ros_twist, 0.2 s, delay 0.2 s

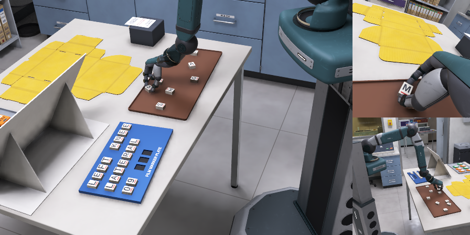R 498 -342 23, 34 14 -93, 39 -92 0, 15, tips 15 25 124, 15 65 125, 7 44 74. Base. Camera 689 1049 937, -16 -78 -61, -97 23 -5

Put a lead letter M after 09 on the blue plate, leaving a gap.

twist: {linear: {x: 0.000, y: 0.000, z: 0.056}, angular: {x: 0.00, y: 0.00, z: 0.00}}
gripper: {position: 0.000}
thumb: {thumb_x: 0.005, thumb_y: 0.046, thumb_z: -0.008}
index: {index_x: 0.006, index_y: -0.045, index_z: -0.010}
middle: {middle_x: 0.002, middle_y: 0.000, middle_z: -0.012}
cmd_vel: {linear: {x: 0.000, y: 0.000}, angular: {z: 0.00}}
